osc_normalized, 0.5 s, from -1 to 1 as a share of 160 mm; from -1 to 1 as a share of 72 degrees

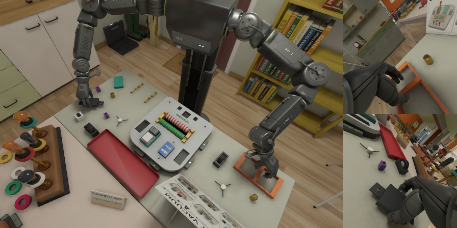R 489 -408 40, 0 0 -100, 87 49 0, 49, tips 13 6 104, 20 68 105, 5 68 105, -8 34 51, -18 33 46. L 426 520 61, 0 0 -100, -28 -96 0, 32, tips 13 -17 104, 20 -61 105, 5 -61 105, -8 -34 56, -18 -33 50. Base. Camera 833 251 813, -52 -24 -82, -47 88 4

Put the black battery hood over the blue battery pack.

[0.071, 0.681, 0.236, -0.003, -0.001, 0.144, 0.15, 0.000, 0.000, 0.000, 0.000, 0.000, 0.000, 0.000, 0.000, 0.000, -0.003, 0.002, -0.017, -0.001, 0.003, -0.006, -0.001, 0.002, -0.001, 0.000, 0.000, 0.000, 0.21, 0.000, 0.000, 0.000, 0.000, 0.000, 0.000, 0.000, 0.000, 0.000, 0.000, 0.000, 0.000, 0.000, 0.000, 0.000, 0.000, 0.000, 0.000]
